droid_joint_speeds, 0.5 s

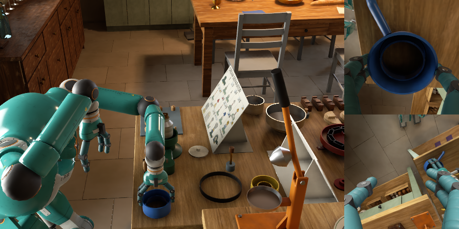R joints 130 81 -55 118 128 -111 -3, 357 -203 1113, 0 1 -100, 17 99 1, 86, tips 0 -53 145, 12 51 147, -12 51 147. L joints 103 32 -72 87 -98 90 92, 496 -18 792, -2 0 -100, 96 26 -1, 103, tips 0 62 146, 12 -58 147, -12 -58 147. Torso joints 387. Base. Camera 808 -1148 1871, -18 84 -51, 98 20 -2

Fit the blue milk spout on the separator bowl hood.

[0.00, 0.00, 0.00, 0.00, 0.00, 0.00, 0.00, 0.31, 0.000, 0.000, 0.000, 0.000, 0.000, 0.000, 0.000, 0.000, 0.000, 0.10, 0.25, 0.14, 0.23, 0.18, 0.16, 0.06, 0.30, 0.000, 0.000, 0.000, 0.000, 0.000, 0.000, 0.000, 0.000, 0.000, 0.000, 0.000, 0.000, 0.000]
